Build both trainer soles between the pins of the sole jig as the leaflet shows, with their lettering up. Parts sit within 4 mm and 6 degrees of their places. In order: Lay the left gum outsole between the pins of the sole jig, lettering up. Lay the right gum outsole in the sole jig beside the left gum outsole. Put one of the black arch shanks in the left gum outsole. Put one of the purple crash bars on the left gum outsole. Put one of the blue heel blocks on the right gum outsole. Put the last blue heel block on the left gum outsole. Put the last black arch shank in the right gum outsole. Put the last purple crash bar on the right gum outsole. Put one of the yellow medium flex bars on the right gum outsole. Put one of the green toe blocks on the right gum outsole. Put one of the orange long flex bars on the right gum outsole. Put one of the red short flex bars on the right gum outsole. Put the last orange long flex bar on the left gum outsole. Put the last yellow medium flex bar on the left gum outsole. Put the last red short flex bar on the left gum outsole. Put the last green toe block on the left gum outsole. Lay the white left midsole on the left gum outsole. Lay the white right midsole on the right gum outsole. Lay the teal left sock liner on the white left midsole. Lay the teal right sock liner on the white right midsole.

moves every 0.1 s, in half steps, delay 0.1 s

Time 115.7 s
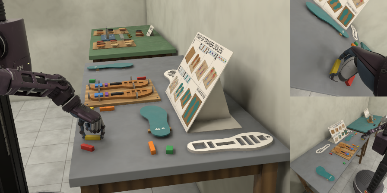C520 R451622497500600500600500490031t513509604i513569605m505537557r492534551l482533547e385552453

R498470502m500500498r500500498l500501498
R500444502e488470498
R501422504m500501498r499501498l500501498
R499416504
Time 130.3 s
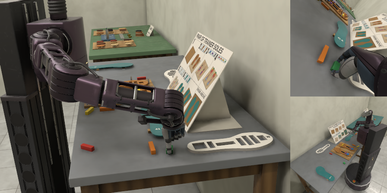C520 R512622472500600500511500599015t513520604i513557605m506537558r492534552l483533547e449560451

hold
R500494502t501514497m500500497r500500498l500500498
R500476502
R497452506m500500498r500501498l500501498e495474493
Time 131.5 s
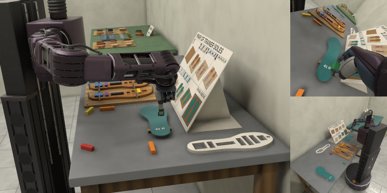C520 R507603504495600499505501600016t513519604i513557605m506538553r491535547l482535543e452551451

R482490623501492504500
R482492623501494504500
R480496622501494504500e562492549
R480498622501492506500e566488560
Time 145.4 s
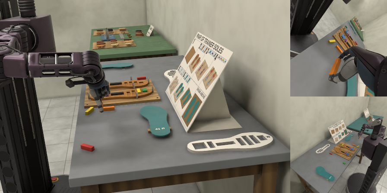C520 R454604522517598502486500599037t513505605i513572606m506538553r492536547l482535543e388555490

B475517500
B483511500
B493504500
Rt502514499r499501500
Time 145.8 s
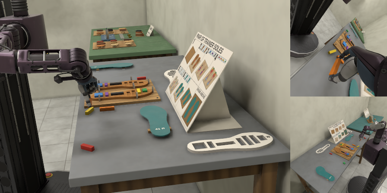C520 R444604532518598502486500599037t513505605i513572606m506538553r492536547l482535543e378555500

hold
R502500502
hold
hold
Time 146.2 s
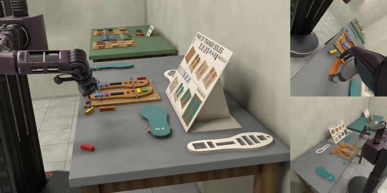C520 R444605532517598503486500599037t514505604i513572605m506538553r491536547l482535543e378555500

hold
hold
R511498520500500502500t500514499
R524494542499500504500
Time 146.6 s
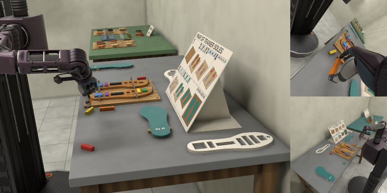C520 R444604532517599503486500599037t514505604i513572605m506538553r491536547l482535543e378555500

R541492569499500506500
R552492588499500506500
R559490597499502506500e586494535
R560490600499502508500
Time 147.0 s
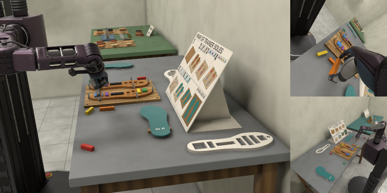C520 R453603548513599502486500599037t514505604i513572605m506538553r491536547l482535543e389555504

R560496602499500508500
R560502602499500508500
R560506602499502506500e587498569
R560510602499502506500
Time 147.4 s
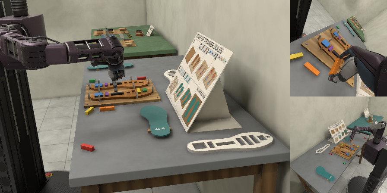C520 R467603569506600501486500599037t514505604i513572605m506538553r491536547l482535543e409555515

R558512601499500506500t499514499
R553516595499500506500
R539524568499500504500
R523528540
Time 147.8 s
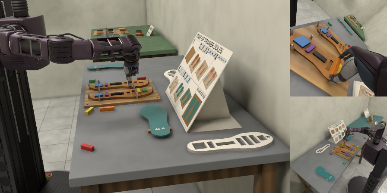C520 R479606589500600500486500599037t512506604i513572605m506538553r491536547l482535543e425556533

R508520515
hold
R500500502
hold
hold
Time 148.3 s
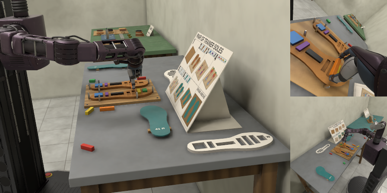C520 R481610592500600500487500599037t512506604i513572605m506538553r491536547l482535543e429559539

hold
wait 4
R498498500
Rt502514499
hold
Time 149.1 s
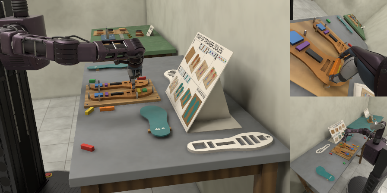C520 R481610592501600500487500599037t512506604i513572605m506538553r491536547l482535543e429559539

hold
R501514508494500501500
R500528514490500501500e509502520
R500528512e508502515
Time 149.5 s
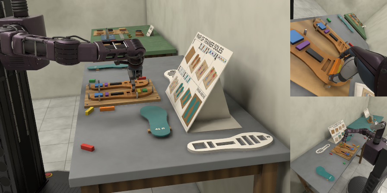C520 R481612593500600498486502599037t513506604i513572605m506538553r491536547l482535543e429560540

R499518504
R498512502
R498510502
R501506504
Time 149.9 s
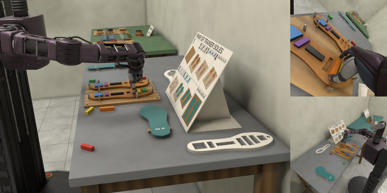C520 R481616594500600496486504599037t513506604i513572605m506538553r491536547l482535543e430560542

R501502504500500498500
R496502501507500483500
R490504499513500468500t500511500i501490500
R490502497512500475500t500504500i500497500
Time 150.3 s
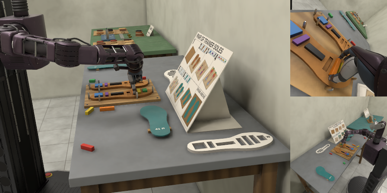C520 R481617594508600499487502599037t513505604i513572605m506538553r491536547l482535543e429561539

R494500499505500491500t500499500i500501500
R499498504500500498500t501497500i500502500
Rt501495500i500504500
Rt500492500i500508500m500499504r500498502l500500502
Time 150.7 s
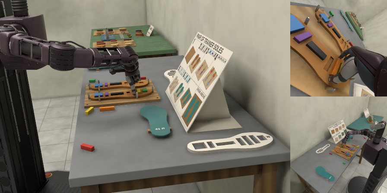C520 R481617594516599503487499599041t513503604i513575605m506538553r491536547l482535543e425563534

Rt500494500i500506500m500498506r500499502l500499503
Rt500498500m500499506r500499505l501498505
Rm500500505l500499503
Rm500500504l500500502
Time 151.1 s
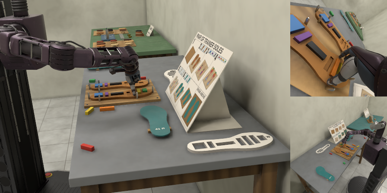C520 R481617594516599503487499599049t513497604i513581605m506536559r491535551l482533547e425563534

Rr500500502l500500501
Rl501500501
Rr500500502l501500501
Rl500500501
R498492502l500500501
R498480500t500505500i500495500r500499501
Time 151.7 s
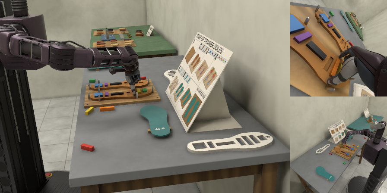C520 R481617594516599503487499599049t513498604i513581605m506536562r491535554l482533549e425563534

R497458495498504500500
R492442483498512500500t500505500i500496500
R482448445500534502500e460456442
R472464403499556504500t500507500i500493500m500500499r500500499
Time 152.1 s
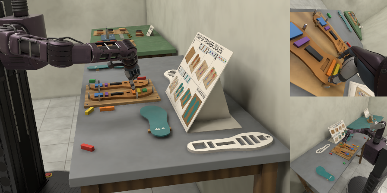C520 R480609592517599501491500600041t513503604i513576606m506536562r491534555l482533550e424558531

R465478380501568506500t500503500i500498500m499500500r501500500
R463486377501570506500t500508500i500493500m500500499r500500499l501500499
R463488379501570506500t500497500i500502500m500500501r500500501l501500500e403478431
R465488382501570504500e405480444
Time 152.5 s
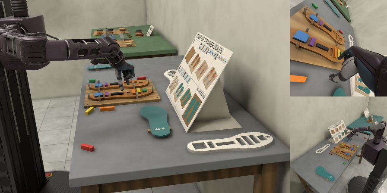C520 R473603568512599495536500593034t513508605i513572606m505536562r492534555l482533549e406551513

R465488380503570505500e406482454
R465490378503570505500
R465496376503572505500
R463502377504570503500
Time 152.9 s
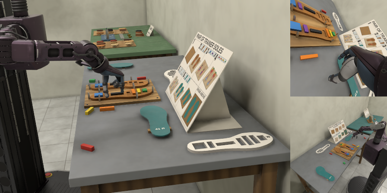C520 R466601541506600493578500562038t513504605i513574606m505536563r492534556l483533550e386548503

R463506377504570503500
R465508378504570503500
R465510376504572501500
R465510376504572501500
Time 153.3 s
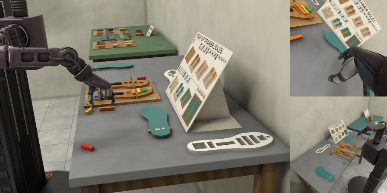C520 R457602514501600495599500515039t513504605i513574606m505536563r492534556l483533550e370550499

R465510378504570501500
R466510384504566499500
R473514407502554498500
R483518439500536500500
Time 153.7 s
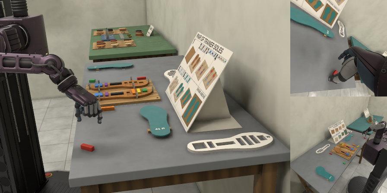C520 R450605488500600499593500464039t513504605i513574606m505536563r492534556l483533550e361552498

R492512471500518500500
R499504494
hold
hold
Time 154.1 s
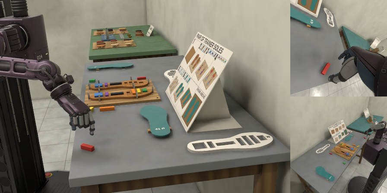C520 R447607479500600500586500448039t513504605i513574606m505536563r492534556l483533550e361553498

hold
hold
R501500504e504494499
Re504494499
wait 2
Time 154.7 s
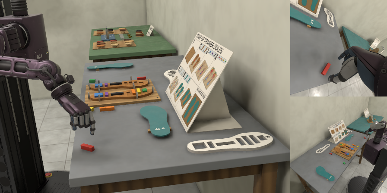C520 R447607479500600500586500449039t513504605i513574606m505536563r492534556l483533550e361552498

hold
R503512505
R507528507
R507546509
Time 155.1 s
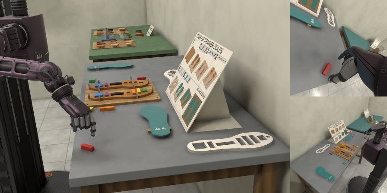C520 R448610480500600500586500449039t513504605i513574606m505536563r492534556l483533550e361552498

R505556507
R503550505
R501536504
R500516502
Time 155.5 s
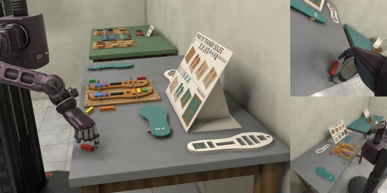C520 R449620481500600500586500449039t513504605i513574606m505536563r492534556l483533550e365554499

hold
R500498502
Rt500505500i500496500
hold
Ri500496500
Rt500504500i500496500
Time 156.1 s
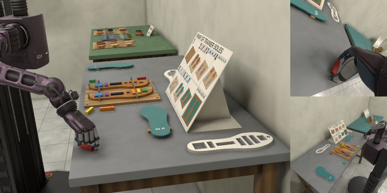C520 R449622481500600500586500449033t513508605i513571606m505536563r492534556l483533550e365555499

Ri500496500
Rt500504500i500495500
Rt500504500i500495500
Rt500501500i500499500
Rt500506499i501494499m500500499r500500499
Rt500511498i501489498m500500497r500500497l500500498
